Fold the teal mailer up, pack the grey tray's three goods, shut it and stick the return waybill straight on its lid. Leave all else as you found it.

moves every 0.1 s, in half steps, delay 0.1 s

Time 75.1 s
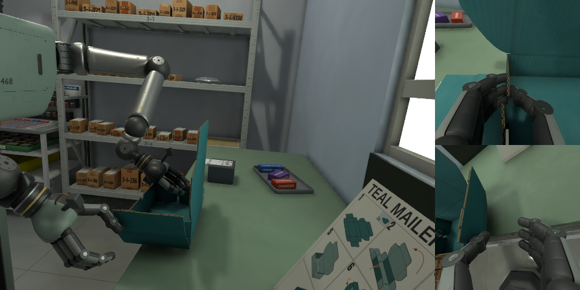C513 R455585371571566525493542409047t500462645i523526647m500526647r477526647e363503296 L481594461584554491490499401000t500508644i523492646m500493646r477494646e444494521

R525474546481484505500t500502500e569490515
R521478545483484504500t500510498i500494499m500494499r500494499e570486519
R518484546483486504500t500519494i500489497m500489497r500489497
R513492553485498505500t500522493i500489497m500489497r500489497
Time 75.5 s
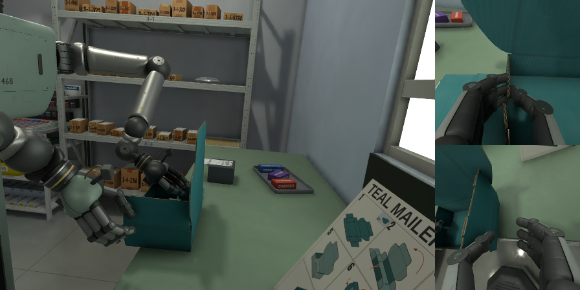C513 R460579381566571524505528404035t500470645i523523646m500523646r477523646e376501299 L481595461583554491490499401000t500508644i523493645m500493646r477494646e445494521

R509496559487512506500t500498502i500505501m500504501r500505501
R506500556489518506500t500490504
R503506551489520506500t500486505
R503512542489520506500t500489503m500504501
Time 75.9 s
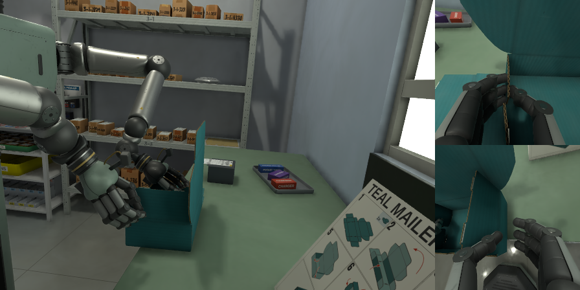C513 R462578392564576515500519402023t500480643i523521646m500520646r477521646e398500310 L481595461584554490489499401000t500508644i523493645m500493646r477494646e445493520

R503518540491522507500t500491502
R505522536492524510500t500489502e596486611
R503526531493524512500t500489502e580476607
R503528520495524513500t500491502e558478586
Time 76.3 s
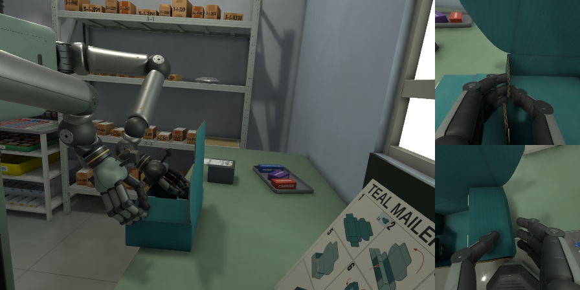C513 R463581400561579500484512402031t500475645i523524646m500524647r477524646e419498330 L481595461584554490489499401000t500508644i523493645m500493646r477494646e445493519

R500530511499522514500e536478566
R499528504501518513500t500499500m500499500e522482541
R497526501502514512500t500509498i500497499m500497499r500494499e513492527
R497518501501508509500t500516496i500494499m500493499r500491498
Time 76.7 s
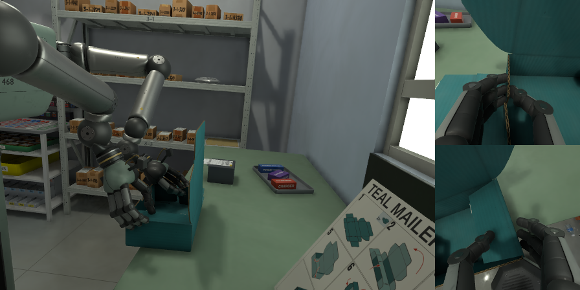C513 R463586402553584489469508405038t500468646i523524646m500524647r477529647e428493344 L481595461584554490489499401000t500508644i523493645m500493646r477494646e445492519

R497510501500504504500t500521493i500492498m500491497r500487497
Rt500517495m500492498
Rt500509497m500493498r500489498
Rt500501500i500501500m500496499r500491498
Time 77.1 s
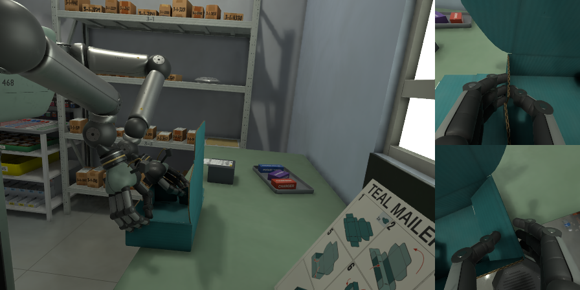C513 R463588402550586487465506406023t500481643i523517645m500521646r477528647e429492346 L481595461584553490489499401000t500508644i523493645m500493646r477494646e445493519

Rt500498501i500503501m500497500r500493499
R499504502502500501500t500499501i500502501m500498500r500496500
R506496500502496501500t500501500i500499500m500499500r500499500e499488493
R515488500502494501500t500500499m500500499r500500499e499476493
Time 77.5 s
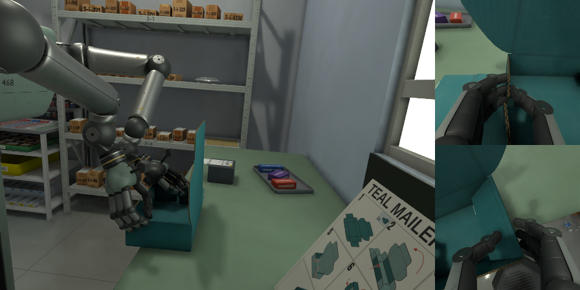C513 R463587402550586488466507406023t500481643i523518645m500522647r477528647e429492346 L481595461584553490489499401000t500508644i523493645m500493646r477494646e445493519

R518482499502492501500t500500499i500499499m500500499r500500499e496472490
R514484497500492500500t500499500i500501500m500501500r500501500e494480489
Rt500498500m500501500e496490494
R501504498
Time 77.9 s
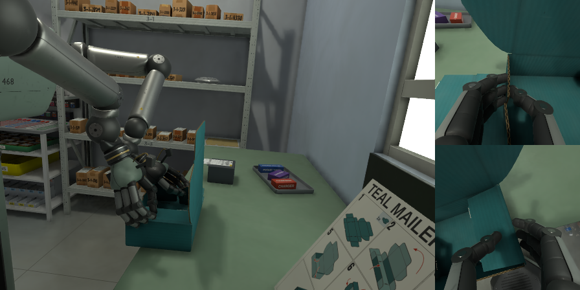C513 R467584402551586491472507404024t500481642i523517645m500523646r477530647e427486344 L481595461584553490489499401000t500508644i523493645m500493646r477494646e445492518

R498512499t500498501i500501500
R499520497r500499500
R499524497t500498501r500498500
R499522497t500498501r500497500
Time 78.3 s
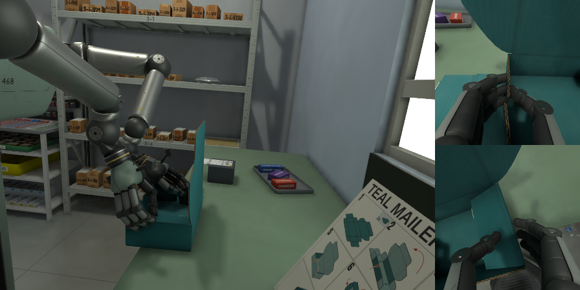C513 R467586401551586491471507404026t500480642i523518645m500524646r477530647e427487344 L481595461584553490489499401000t500508644i523493645m500493646r477494646e445492518

Rt500498501r500497500
hold
Rr500498500
hold
R499510497499502504500t500495502i500505501r500496499
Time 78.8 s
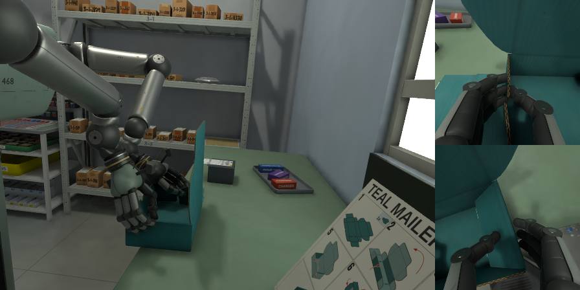C513 R467588401551586491471507404027t500479643i523519645m500524646r477527647e428489344 L481595461584553490489499401000t500508644i523493645m500493646r477494646e445492518

R503524499493502506500t500495503i500504502m500499500r500495499
R504536501487500506500t500495502m500501500r500497499
R499542504482492501500t500502500i500499500m500499500
R494542504482482497500t500506498i500497499m500498499r500497499
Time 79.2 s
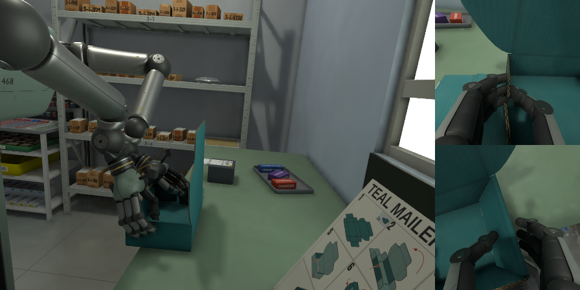C513 R468593402549586486472500404032t500474645i523523647m500524646r477526647e429491348 L481595461584553490489499401000t500508644i523493645m500493646r477494646e445492518

R494534504483478493500
R493528501486482492500t500506499m500497500
R493516501493490495500i500497499m500496499r500496499
R496506500498496499500t500504499i500495499m500495499
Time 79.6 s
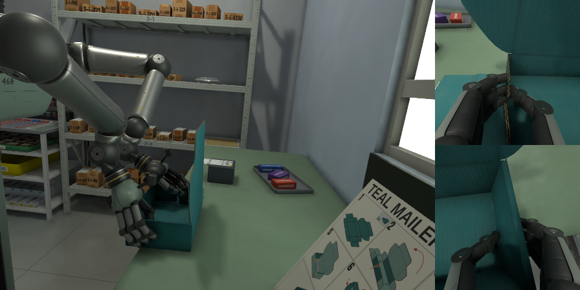C513 R467599402555582483485490402026t500479643i523522646m500523646r477524646e432495355 L481595461584553490489499401000t500508644i523493645m500493646r477494646e445492518

R497504501t500502500i500496500m500497500r500497500
Rt500501500i500497500m500498500r500499500
Rt500499501i500498500m500499500r500500501
R496504500t500505499i500492498m500494499r500496500
R496504499499498502500t500508497i500490497m500492498r500494499
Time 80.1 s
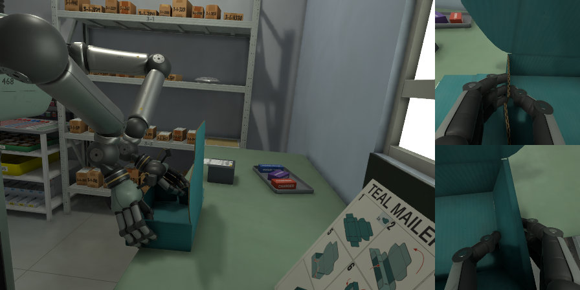C513 R467599402555582483486489402026t500480644i523522647m500523646r477524646e432495355 L481595461584553490488499401000t500508644i523493645m500493646r477494646e445492518

R497504497497496501500t500510497i500489497m500491498r500493498
R495502496t500511496i500489497m500491498r500493498
R495502496503498499500i500489497
R496502494505496498500t500513496i500489497m500491498
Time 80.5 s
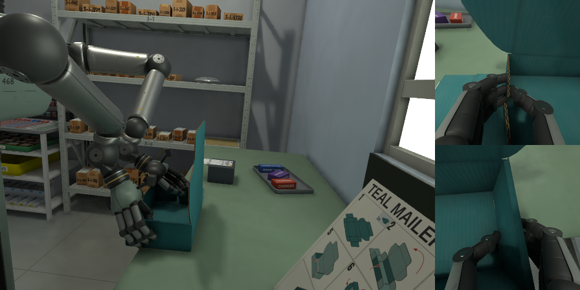C513 R467599402555582483487488402023t500480644i523521646m500521646r477521646e432495355 L481595461584553490488499401000t500508644i523493645m500493646r477494646e445492518

R494502493507494499500t500514495i500489497
R493500491512492498500
R493498491515490500500t500516494r500495499
R493496491516488498500t500519492i500489496m500491497r500494499
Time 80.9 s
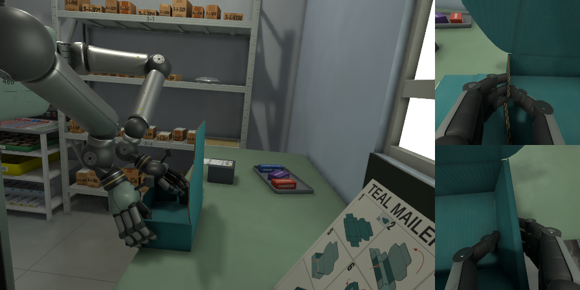C513 R467598401557581490491495401022t500479644i523519646m500519646r477520646e429494347 L481595461584553490489499401000t500508644i523493645m500493646r477494646e445492518

R493496491510490496500e468504444
Rt500521491i500489496
Rt500522491i500489497m500492498
Rt500523490r500496499
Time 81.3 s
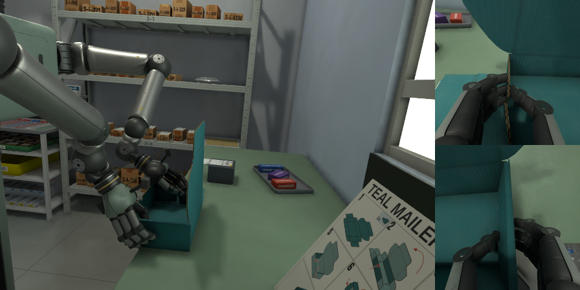C513 R466598400559581500496502400020t500479644i523517646m500517645r477517645e424495337 L481595461584553490488499401000t500508644i523493645m500493646r477493646e445492518

Rt500523489i500488496m500491497r500495499
R498500499500500500500
Rt500525488i500486495m500490497r500494499
hold
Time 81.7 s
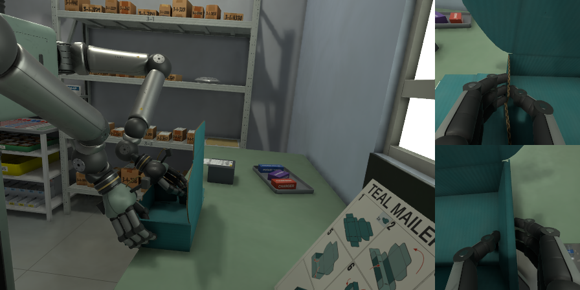C513 R466598401559581500496502400019t500480644i523517646m500517646r477517646e424495337 L481595461584553489488499401000t500508644i523493645m500493646r477493646e445492518

Rt500526487m500489496r500493498
R498500499500500500500
Rt500527487i500485495
hold
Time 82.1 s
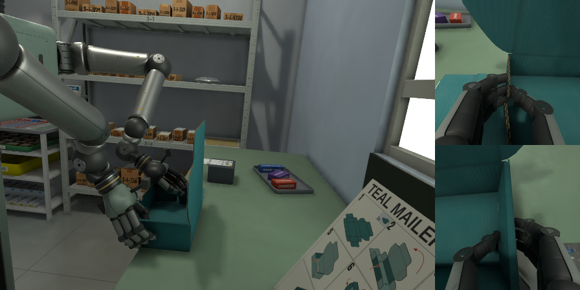C513 R466598401559581499495502400019t500481644i523517646m500517646r477517646e424495338 L481595461584553489488499401000t500508644i523493645m500493646r477493646e445492518

hold
R499498497t500519492i500489497m500492498r500495499
R497496497500498500500t500506498i500497499m500497499r500498499
R498494495500496500500t500499500i500501500m500501500r500501500
hold
Rt500500499i500501500m500501500r500501500
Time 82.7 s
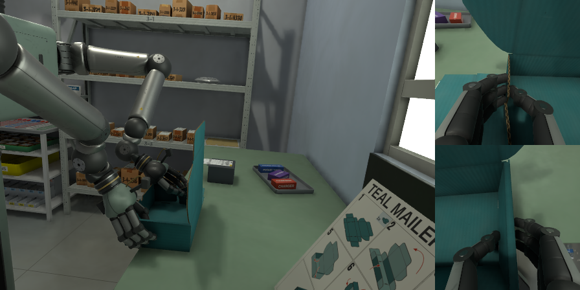C513 R466598400559581500497502400022t500479645i523518646m500518646r477518646e424494337 L481595461584553489488499401000t500508644i523493645m500493646r477493646e445492518

Ri500501500m500501500r500502500
Rt500499499i500502500m500502500r500503500
hold
hold
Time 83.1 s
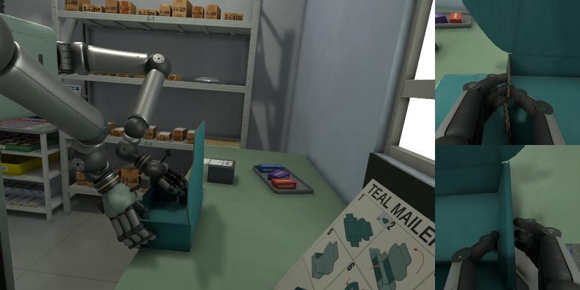C513 R466598400559581500497502400025t500477644i523520646m500520646r477520646e424494337 L481595461584553489488499401000t500508644i523493645m500493646r477493646e445492518

hold
R498500499500502500500t500502500
R499498502498512506500
R502494505494524510500
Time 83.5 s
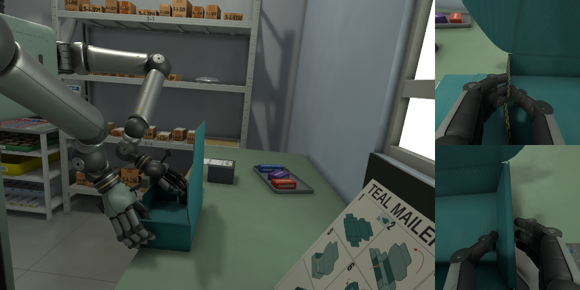C513 R466597400559581499495502400027t500475644i523520646m500520646r477521646e424494337 L481595461584553489488499401000t500508644i523493645m500493646r477493646e445492518

R504492506489528511500t500503499
R504496506488524508500
R499508504487506501500t500503499
R495516502487488495500
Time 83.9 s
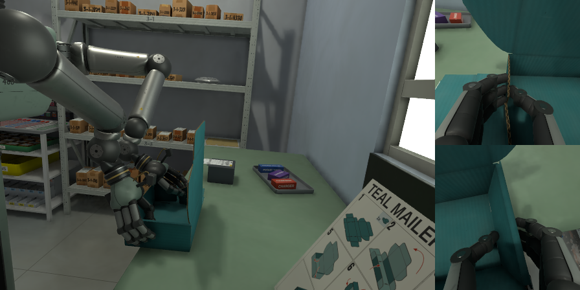C513 R466597401552584484479494402027t500477644i523521646m500521646r477523646e430495350 L481595461584553489488499401000t500508644i523493645m500493646r477493646e445492518

R495514502491488496500r500498500
Rr500498500
hold
hold
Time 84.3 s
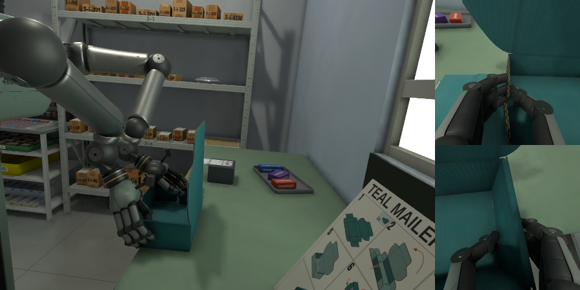C513 R466599402554582482484489402026t500478644i523522647m500522646r477522646e432497354 L481595461584553489488499401000t500508644i523493645m500493646r477493646e445492518

R499502497500498500500t500503500i500498499r500497499
R497502497500496500500t500512497i500492498m500493499r500492498
R498502495t500521492i500487496m500488497r500488496
R498502495t500523490i500486496m500487496r500487496
R496500494503498499500t500524489i500486496m500487496r500487496
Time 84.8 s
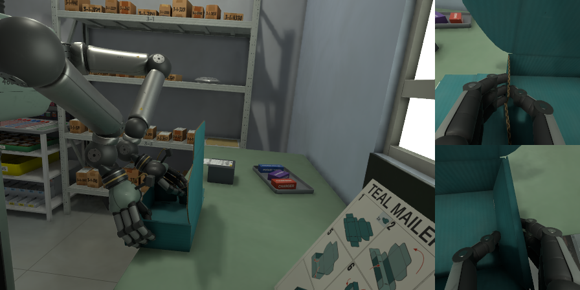C513 R466599401555582483486489402021t500480644i523519646m500519646r477519646e431497353 L481595461584553489488499401000t500508644i523493645m500493646r477493646e445492518

R497500492506494496500
R496498490510492497500
R494496489513490499500
R494496489514488497500
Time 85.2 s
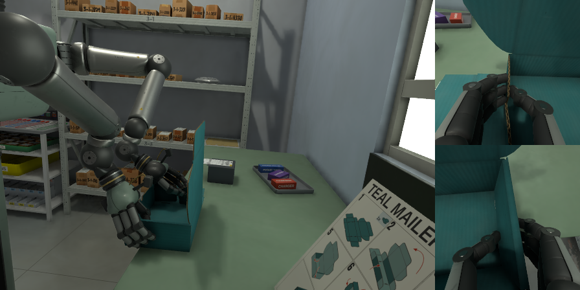C513 R466599401557582488489494401020t500480644i523517646m500517646r477517645e429496348 L481595461584553489488499401000t500508644i523493645m500493646r477493646e445492518

R496494490513490494500
R497492490509494495500t500526487i500490496m500491497r500492497
hold
Ri500491497m500493498r500494499
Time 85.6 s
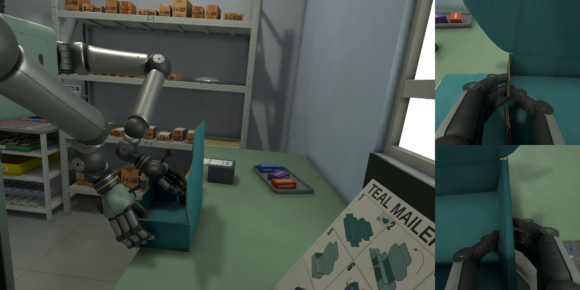C513 R465598400559581499495502400019t500479644i523515645m500515645r477515645e424495337 L481595461584553489488499401000t500508644i523493645m500493646r477493646e445492518

hold
R498496495500498500500t500521491i500494498m500495498r500495499
R497496501499502504500t500507497i500498499m500498499r500498499
R497496507494504509500t500499500i500500499m500500499r500500499
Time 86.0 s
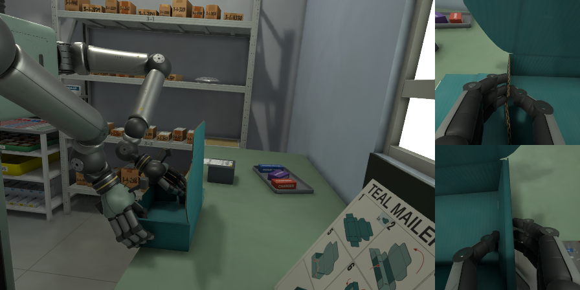C513 R465598400558581499495502400019t500479644i523516645m500516645r477515645e424495337 L481595461584553489488499401000t500508644i523493645m500493646r477493646e445491518

R499498508493506512500i500500499m500501500
R501498509491508516500t500499500i500500499r500500499
R501502509490506520500t500499500
R503504508490506520500t500497500i500501500m500501499r500501499
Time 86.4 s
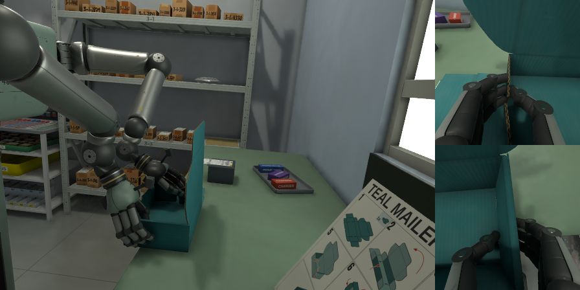C513 R465598401549586491490495401023t500478644i523519645m500519646r477519645e428495344 L481595461584553489488499401000t500508644i523493645m500493646r477493646e445491517

R503508508493504519500t500497500
R501508507497502518500
R500506504t500499500
R499502502500500504500
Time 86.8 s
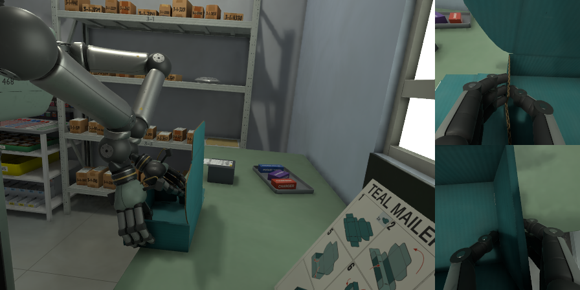C513 R465600401537592485488489401028t500475645i523521646m500521645r477521645e430494350 L481595461584553489488499401000t500508644i523493645m500493646r477493646e445491517

R499502504r500497500
Ri500497500m500497500
Rt500501501i500501501m500503502r500503502
R499500502t500504501i500502501r500504502
R498500499
R498500495t500505500r500502500
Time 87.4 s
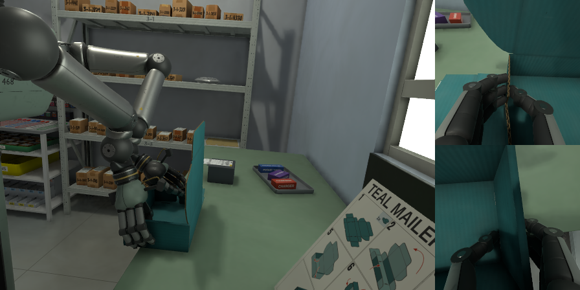C513 R465600402536592485489489401029t500477645i523523647m500523646r477523646e431494351 L481595461584553489488499401000t500508644i523493645m500493646r477493646e445491517

Rt500506500m500501500
Rt500505498i500497499m500497499r500497499
R500500494t500506498r500496499
R499500493i500496499m500496499r500496499
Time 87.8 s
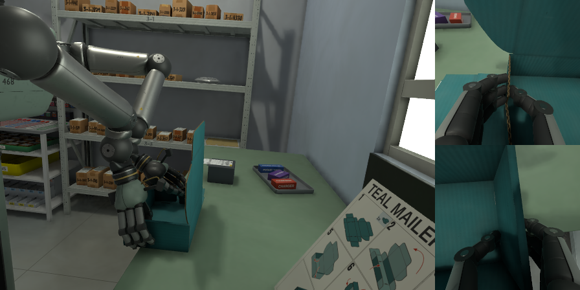C513 R465600402536592486489489401027t500479646i523523647m500524647r477525646e430494350 L481595461584553489488499401000t500508644i523494645m500493646r477493646e445492517

R499498493503500499500t500506498r500497500
R499498493504498500500t500507498
R499496493507498499500t500508497
R499496493509496499500t500509497m500498500r500498500
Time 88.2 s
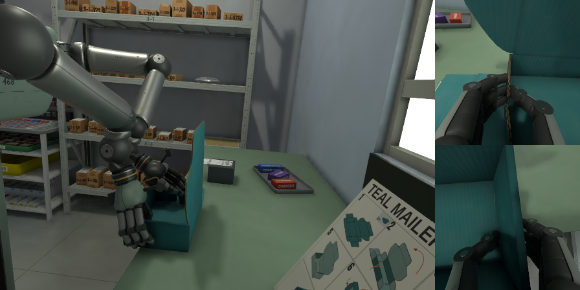C513 R465600401537592488489491401025t500479645i523521646m500521646r477521646e430494348 L481595461584553489488499401000t500508644i523494645m500493646r477493646e445492518

R497496490509496499500t500510497i500497500m500497500
Rt500511496r500497499
R499498493503498499500t500513495i500497499m500497499r500497499
Rt500514495i500497499m500497499r500496499
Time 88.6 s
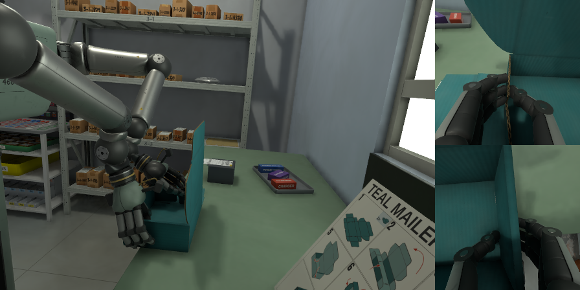C513 R465600401537593494492496400023t500479645i523520646m500520646r477520646e427494343 L481595461584553489488499401000t500508644i523494645m500493646r477493646e445492518

Rt500515495i500496499
R500498496m500496499
R501498498496502500500t500516494i500496499r500496499
R499500502494504500500t500516494i500495499m500495499r500495499
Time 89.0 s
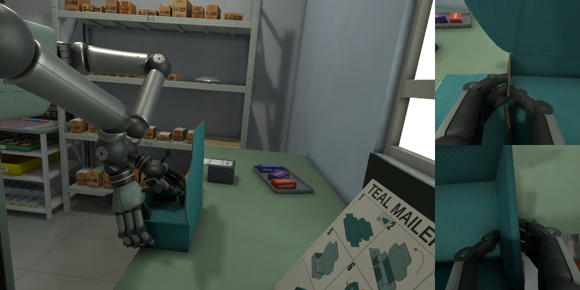C513 R465600401537593494492497400022t500480645i523520646m500519646r477519646e427494342 L481595461584553489488499401000t500508644i523494645m500493646r477493646e445492518

R500500500496502500500t500517493i500494498
R500500500496502500500i500493498m500493498r500493498
R499502497t500517493
Ri500492497m500492497r500492497
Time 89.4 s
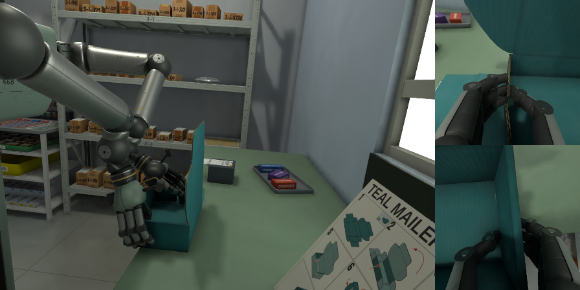C513 R465600401537592490490493401021t500481645i523520646m500520646r477520646e429494346 L481595461584553489488499401000t500508644i523494645m500493646r477493646e445491517

R499502497498500499500t500518492m500491497r500491497
Rt500519492i500491497
Rt500520492m500491497r500491497
Ri500490497m500490497r500490497
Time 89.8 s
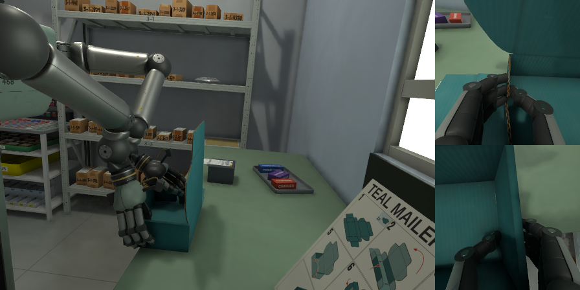C513 R465600401537592489490492401021t500482644i523520646m500520646r477520646e429494347 L481595461584553489488499401000t500508644i523494645m500493646r477493646e445491517

Rt500521491
Ri500489496m500489496r500489496
R500502496t500522490
hold
Rt500523489i500488496m500488496r500488496
R498500495502500501500t500524489
R499500493506498500500
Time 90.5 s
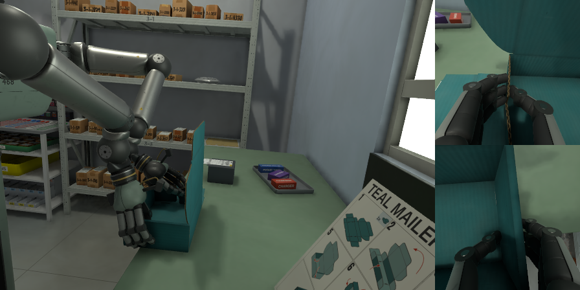C513 R465600401537592489490492401020t500482644i523520646m500520646r477519646e429494347 L481595461584553489488499401000t500508644i523494645m500493646r477493646e445492517

R499500493509496499500t500525488i500487496m500487496r500487496
R497500492513494499500
R497500492515494500500
R497500492515494500500
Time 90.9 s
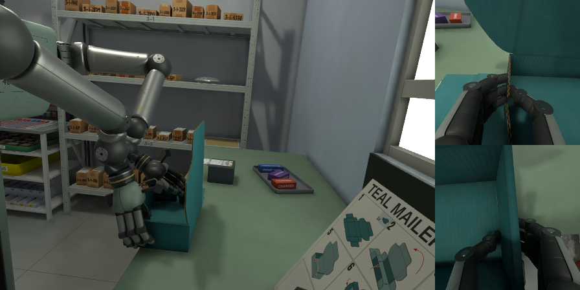C513 R465600401538593496493499400018t500482644i523518646m500518646r477518645e426494340 L481595461584553489488499401000t500508644i523494645m500493646r477493646e445492518

R496500494515494500500
R496498494516494498500i500492497m500491497r500491497
hold
R496498499504498500500
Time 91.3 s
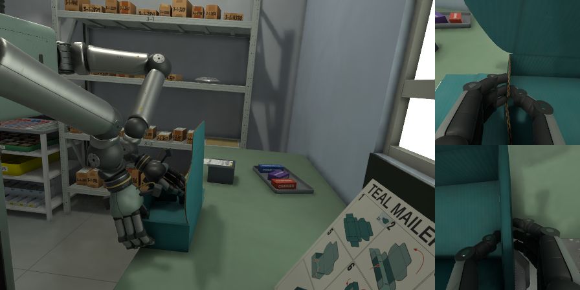C513 R465600400538592507496509401016t500482644i523516645m500516645r477516645e420495331 L481595461584553489488499401000t500508644i523494645m500493646r477493646e445491517

R498498499502498501500
hold
R496498499
R495498496509496499500
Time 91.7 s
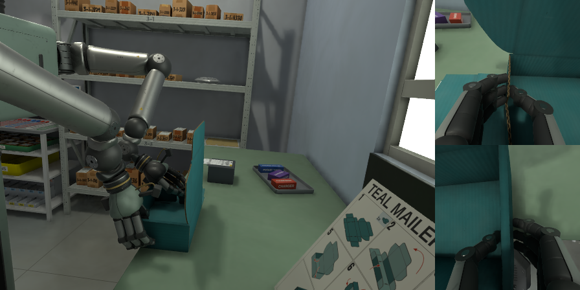C513 R465600400538592509497511401016t500482644i523516645m500516645r477516645e420495330 L481595461584553489488499401000t500508644i523494645m500493646r477493646e445491517

R496496494516494498500
R494496493520492499500
R497496492520492499500
R497496492520492499500t500526487i500493499m500493498r500493498
